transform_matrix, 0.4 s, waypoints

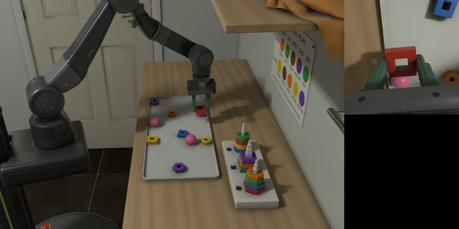R 643 2 883, 1 0 -100, -97 23 -1, 44. Base. Camera 154 -1232 1619, 25 83 -50, 95 -30 -3
matrix: -0.228 -0.974 0.006 0.643 -0.974 0.228 0.004 0.002 -0.005 -0.005 -1.000 0.883; gripper: 0.044
base: 0.000 0.000 0.000

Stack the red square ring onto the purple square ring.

matrix: -0.253 -0.968 -0.003 0.655 -0.968 0.253 0.004 -0.127 -0.003 0.004 -1.000 0.949; gripper: 0.031
